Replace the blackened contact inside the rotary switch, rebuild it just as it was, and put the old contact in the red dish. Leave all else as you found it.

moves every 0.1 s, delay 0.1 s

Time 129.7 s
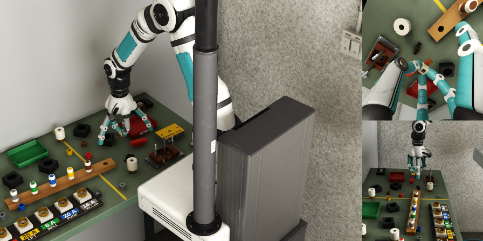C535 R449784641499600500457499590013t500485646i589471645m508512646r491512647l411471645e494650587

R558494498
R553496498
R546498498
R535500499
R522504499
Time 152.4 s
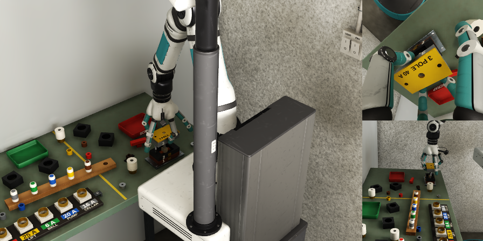C535 R480789640500600500438500578058t500463646i589471645m522530646r478530646l407469644e507645584

R501507499
R501506500
R501503500
hold
hold
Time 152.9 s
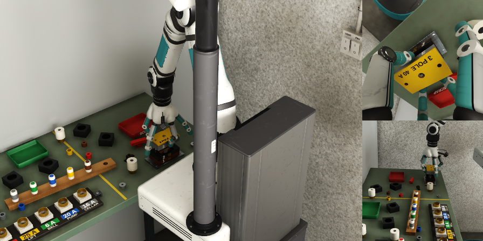C535 R480792640500600500438500578058t500463646i589471645m522530646r478530646l407469644e506646587

R501503499
R501508499
R501511500
R501511500
R501511500
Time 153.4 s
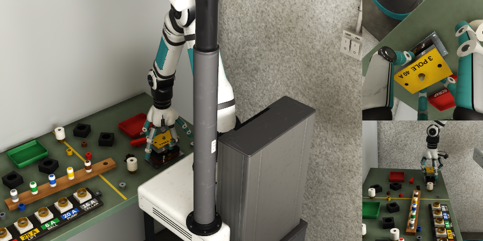C535 R480795640500600500438500578058t500463646i589471645m522530646r478530646l407469644e505648589

R501509499m498491497r502490497
R501505499
hold
hold
Rt500506499m499496499r501495499
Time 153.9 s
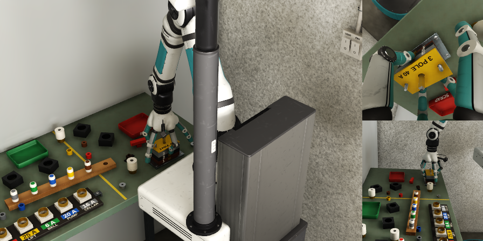C535 R480799640500600500438500578059t500462646i589471645m522530646r478530646l407469644e503650593

R501501499t500499500m500499500r501500500
Rm500501500r500501500
Rm501501500r499501500
R501500499t500499500
Rm501501500r498501500
Rt500495500i502500499m504504500r496504500l499500499
Rt500491500i512496493m506508500r493508500l490497493
R501499500t500489500i518494489m507510500r493510500l485495490
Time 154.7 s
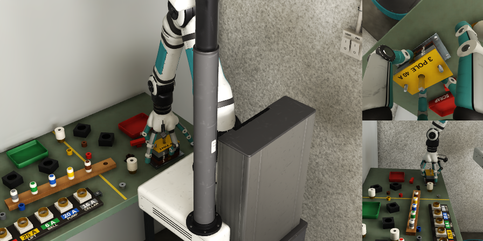C535 R480800640500600500438500578068t500458646i590471645m524533646r475534646l407470644e503650593

R501498500i518494488l485495489
R501497500l489497491
R501495500i506498495l494498494
R501490500i504499496l496499496
R501486499i503499497m501501501
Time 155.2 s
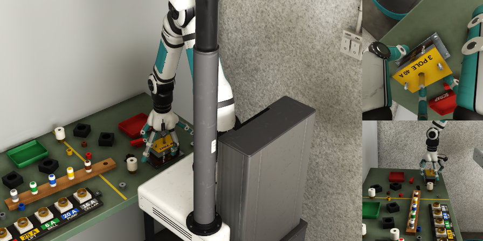C535 R480797640500600500438500578088t500448646i610464632m530542646r469542646l389464630e504649591

R501484499i503499497
R500484500
R501490499
Ri503499497
hold
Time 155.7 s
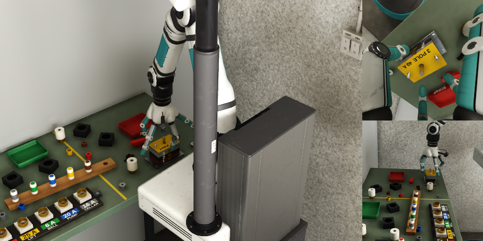C535 R480792640500600500438500578089t500448646i611464631m531543647r469542646l388464629e506646586

hold
R505492503500499500500t500503501i502499498m498497500r502497501
R511485506500497500500t500507501m496494500r504494501
R521486511500494500500t500510500m494492500r506492500
R529492516500492500500t500511500m493491500r507491500
R534499520500490500500t500511500m493490500r507491500
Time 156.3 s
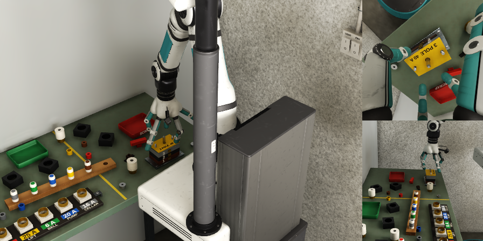C535 R486787644500600500433500574074t500456647i612463630m527537647r474537647l388464629e511645585

R536506521500490500500t500511500m493490500r507490500
R534515520500491499500t500511500m493490500r507490500
R529523517501491499500t500506500m497495500r503495500
R522528512501493500500t500505500m497495500r503495500
R514529508500496500500t500504498m497496498r502496498
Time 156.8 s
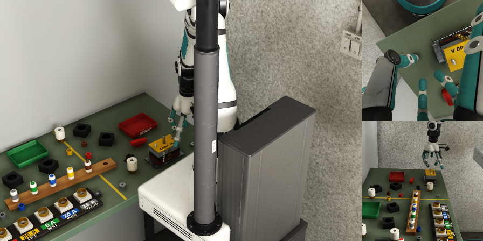C535 R503793653500600500421500562045t500471647i613463629m518525647r482525647l388464629e514649594

R507525503t500512495i498501502m493491496r507491496l502500502
R503518500t500501499i500500499m499499499r501499499l499500500
R501509499t500506498i499501501m497496498r504496498l501500502
Rt500494503i502499498m502503502r498503502l499500499
Ri504499496
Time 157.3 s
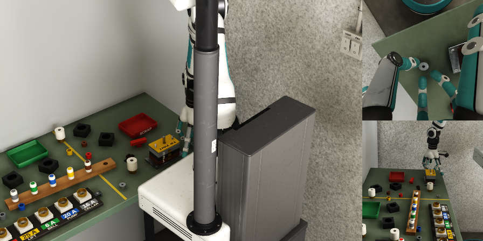C535 R507805656500600500419500559030t500478644i610465632m514519645r486519645l388464630e514655605

Ri504499496
Ri502499498
R499499499i503499497
R498501499i503499497
R499504499i501500499
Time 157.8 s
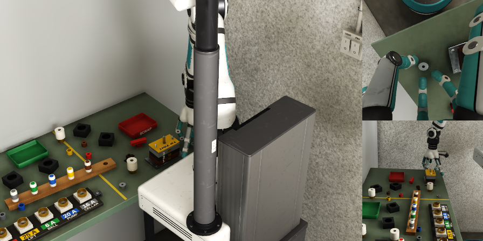C535 R506805656500600500419500559038t500473647i612464630m516522646r485522646l387464629e514655605

R500507500i501500499
R501507500
R501507499i502499498
hold
R500501499
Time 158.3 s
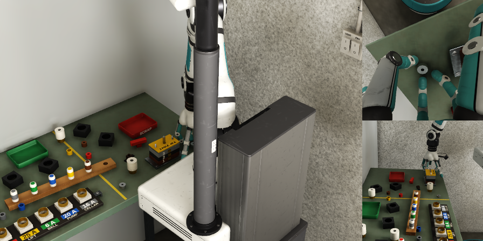C535 R506809656500600500419500559038t500473647i611464631m516522646r485522646l387464629e514657607

Ri501500499
hold
Rt500502500m499499500r501499500
Rt500506500m497496500r503496500
Rt500509500m495493500r505493500
Rt500510500m494491500r506491500
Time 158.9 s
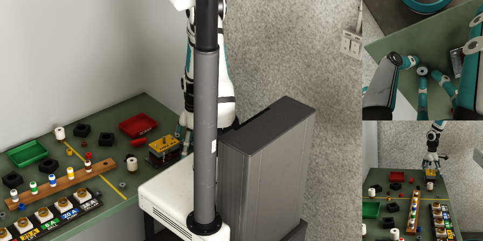C535 R506809656500600500419500559035t500475647i612464631m515521647r485521647l387464629e514657608

Rt500502499i501499499m499498499r501498499
Rt500506497i500499500m497495497r503495497l503501503
Rt500503500i501499498m499498500r501498500l500500501
Rm498498501r502497501
Rt500501499i501500499m499500499r501499499
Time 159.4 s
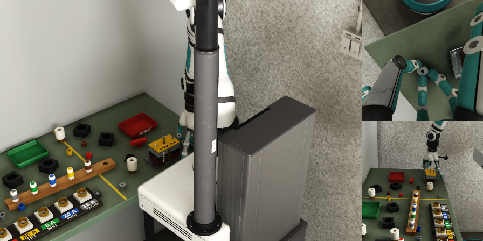C535 R506809656500600500419500559018t500484646i611463631m510514646r490514646l388464630e514657608

Rt500505495i497501503m497496496r503495496l503501502
Rt500510493i495502504m494492494r506492494l505501504
Ri494502505l507502506
R501498499i494502505r506493495l505502504
R501492499i494502505l504501503
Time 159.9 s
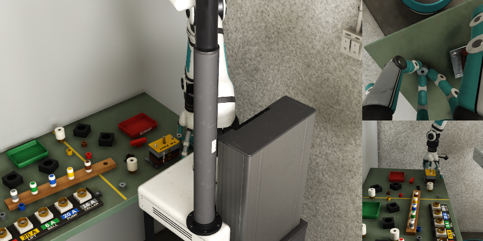C535 R506809656500600500419500559016t500485645i607465634m510513645r490513645l396466637e514657608

R499485499500499500500i494502504l503501502
R495478497501498500500i494502504l503501502
R491472493500497500500i494502504
R483467489500495500500i494502504l503501502
R476465485500494500500i493502504l503501502
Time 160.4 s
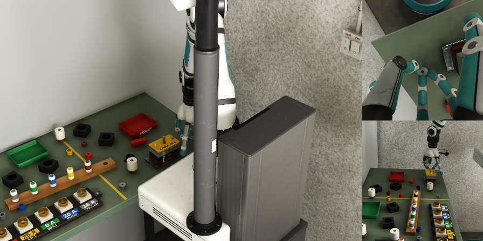C535 R504800654500600500418500557016t500485645i599467639m510513645r490513645l400468640e514652600

R474468483500493500500i493502504
R475475484500493500500
R479486487499494500500i496502502
R484495490499496501500
R492504495500498501500
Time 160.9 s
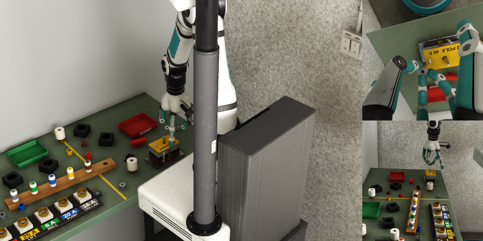C535 R489785646501600500411500545016t500485645i590471645m510513645r490513645l403468642e511645584

R498509498
R500507499
R501502500
hold
hold
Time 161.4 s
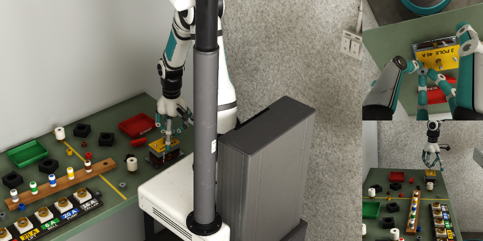C535 R488788645500600500410500545016t500485645i589471645m510513645r490513645l403468642e510645586

R500502500
R499504500
R499505500
R500505500
R501506499
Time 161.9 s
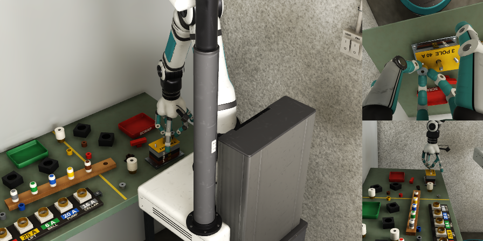C535 R487790645500600500411500545016t500485645i589471645m510513645r490513645l403468642e509646587

R501506499500503500500
R501503499500519500500
R501500500500536500500
R501500499500544500500
R501500499500546500500m493494495r506493495l501500500
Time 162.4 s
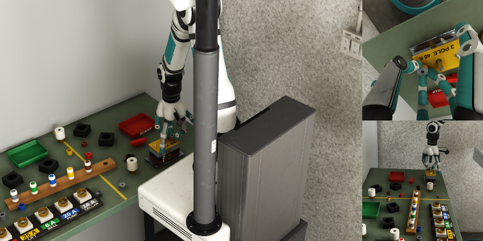C535 R487792645500600500427500568016t500485645i589471645m510513645r491513645l403468642e509647589

R501500499500545500500
R501500499500545501500l501501501
R501500500500546501500l503501502
R501500500500542500500
R501500499500526500500l501500500
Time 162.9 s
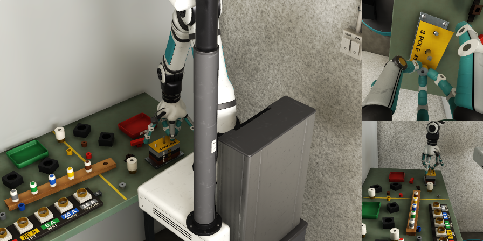C535 R487792645500600500513500599016t500485645i589471645m510513645r491513645l405469643e509647589

hold
Rl500500499
Rl502501501
Rt500506497m494496497r504494497
R501499500t500502499m498498499r501498499l499500500
Rt500499500m501500500r500501500
R501499500m500501500
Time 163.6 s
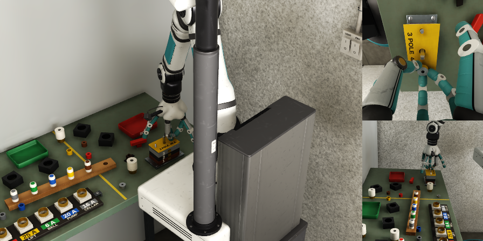C535 R487792645500600500528500596017t500484645i589471645m511513645r491514645l407470644e509647589

R501497499t500499500m500501500r500501500
R501492499
R501488500
R501491500i503499499l498499499
Rt500498500i512496493m500501500r499501500l490497493
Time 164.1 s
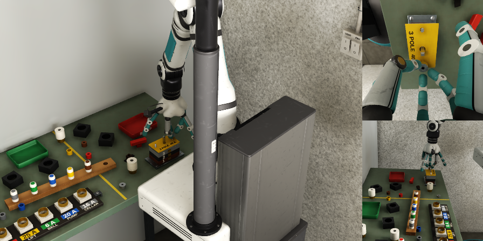C535 R487789645500600500528500596020t500483645i589471645m511514646r490515645l406469643e510646587

Rt500497501i513496492m501502501r498502501l489496492
Ri516495489l489496492
R501499500500497500500t500500501i515495489m500500501r499500501l488496491
R501499499500479500500t500504501m497497501r502497501
R501499499500459500500r502496500
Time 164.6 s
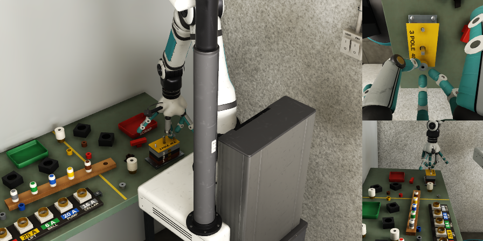C535 R488788645500600500522500598023t500480646i610465632m512516647r489516646l390464632e510646586

R501499500500450500500t500505500m497496500r503496500
R501499500500449500500t500506500m496495500r503495500
R500499500500449500500r503496500
R500499499500449500500t500503498m498497498r502497498l499500499
R501500499500449500500t500501499m499498499r501498499
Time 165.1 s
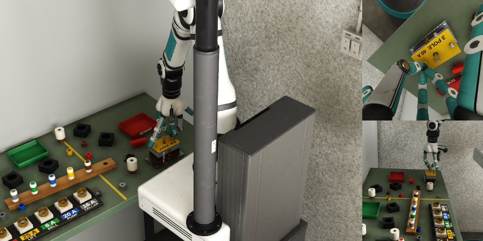C535 R487788645500600500433500574009t500488647i613464629m507510647r492510647l389464631e510646586

R501500500500449500500r501499500l498499498
R501499500500449500500t500500501
R501499500500449500500
R501499499501449500500l499500499
R501500499501449500500
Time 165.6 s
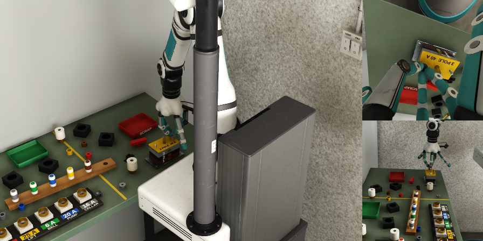C535 R488788645500600500401500486007t500489647i613464629m507509647r493509647l387463629e510646586

R501499499500448500500
R501499500500448500500
R500499500500449500500
R500501499500453500500
R501505499500471500500
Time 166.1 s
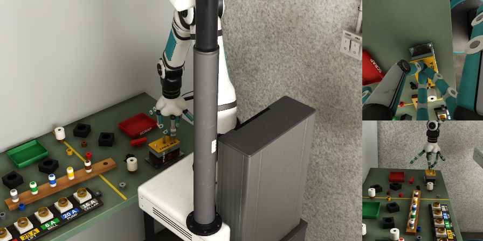C535 R487788645500600500457500410007t500489647i613464629m507509647r493509647l387463629e510645586

R501508500500494500500
R501505500500521500500
R501505500500542500500
R501505500500551500500m498500500
R501504500500553500500
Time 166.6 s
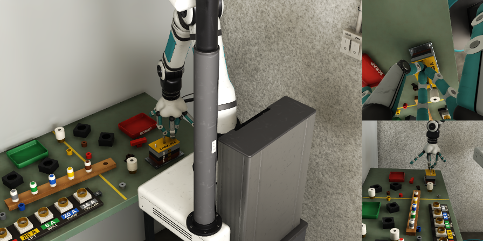C535 R487789645500600500436500423007t500489646i613464629m508509647r493509647l387463629e509646587

R502504500500553500500
R502504500500553500500m497500500
R502504500500553500500
R502504500499553500500r501499500
R502504500499553500500t500499501
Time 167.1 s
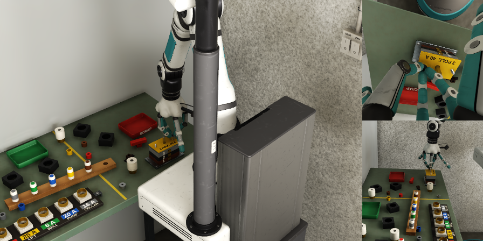C535 R487789645499600500401499512006t500489646i613464629m508509647r493509647l387463629e510646587

R502504500500553499500m496501499
R502505499500552499500
R502505499500552500500r500499499
R502504499499553500500
R502504499499553500500m495501499r500498499
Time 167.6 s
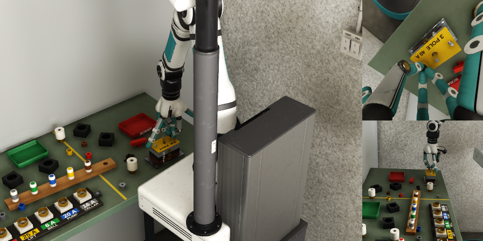C535 R487789645500600501455499589006t500490647i613464629m508509647r494510647l387463629e509646587

R502504499500553500500
R502504499500553500500t500498501m495501499
R502504499500553500500
R502504499500553500500m495501499
R502504499499553500500
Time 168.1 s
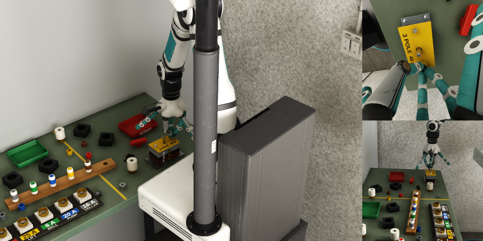C535 R487789645500600501559500581006t500490647i613464629m507509647r493509647l387463629e509646587

R502504499499553500500
R501504499500553500500m495500499r501498500
R501504498500553500500t500498500
R501504498500553500500r502498499
R501504499500553500500
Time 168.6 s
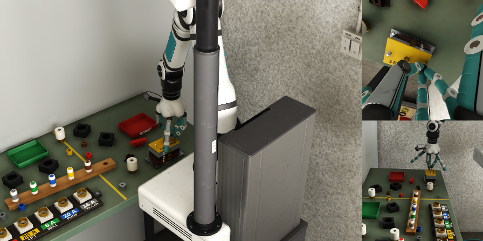C535 R488789645500600500600500504006t500489646i613464629m506509647r493509647l387463629e510646587

R500504499500551500500
R500504499500535500500t500499501
R500504499500514500500m496501499r503499500
hold
hold
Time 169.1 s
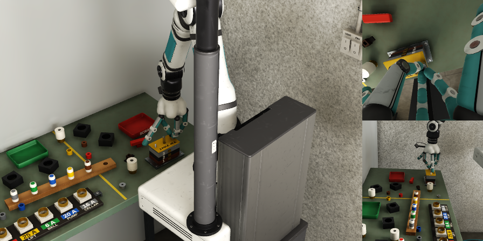C535 R488789645500600500585500447006t500488646i613464629m506509647r493508647l387463629e509646587

R500499500m498501500
R500496500500497500500m500501500r503500499
R500496500500479500500t500501500m501500500r501500499
R500497499500459500500r501500499
R501499499500450501500m499500500
R501499500500449500500
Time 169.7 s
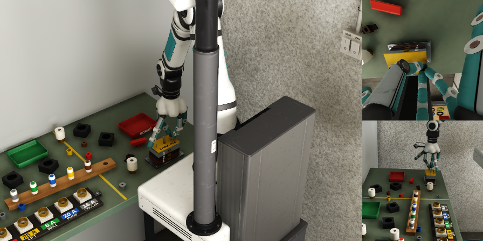C535 R487788645500600500597500477007t500488647i613464629m508509647r493508647l387463629e510646586

R501499500500449500500
R501500500500448500500
R501500500500448500500
R501499499500449500500
R501499499500449500500
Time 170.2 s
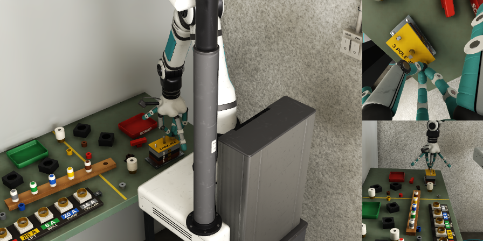C535 R487788645500600500566500576007t500489647i613464629m507509647r493509647l387463629e510646586

R501500499500448500500
R500500500500448500500
R500500500500449500500
R501499500500449500500
R501499499500448500500
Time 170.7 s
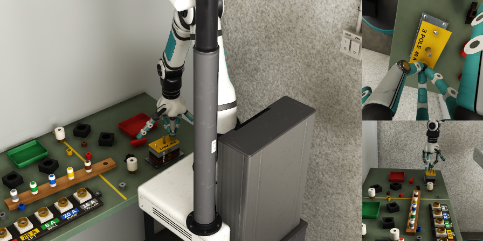C535 R487788645500600500473500596007t500489647i613464629m507509647r493509647l387463629e510646586

R501499499500448500500
R501500500500449500500
R501500500500449500500
R501499500500448500500
R501499500500448500500
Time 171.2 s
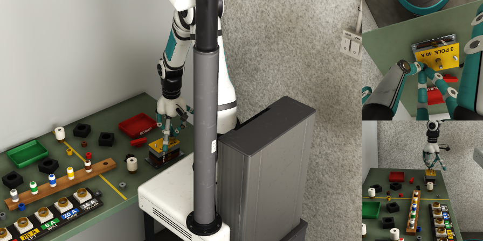C535 R487788645500600500405500530007t500489647i613464629m507509647r493509647l387463629e510646586

R501499500501449500500
R500500499501449500500
R500500499500448500500
R501499499500448500500
R501499500500449500500
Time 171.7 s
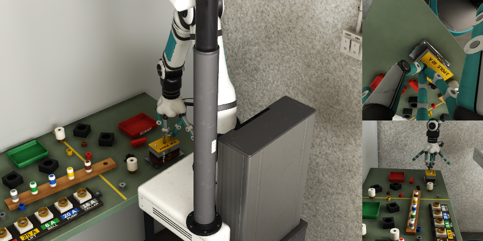C535 R487788645500600500417500444007t500489647i613464629m507509647r493509647l387463629e510646586

R501500500500450500500
R501504499500466500500
R501507499
R501506500500515500500
R502505500500539500500r500501501
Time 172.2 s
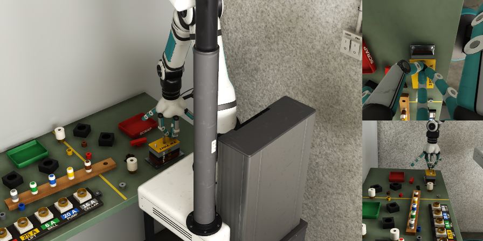C535 R487789645500600500472500404006t500489647i613464629m507509647r494508646l387463629e509646587

R502505500500551500500
R502505500500553500500r499502502
R502505499500553499500
R502505499499553499500
R502505499499553500500m498499499r498502502
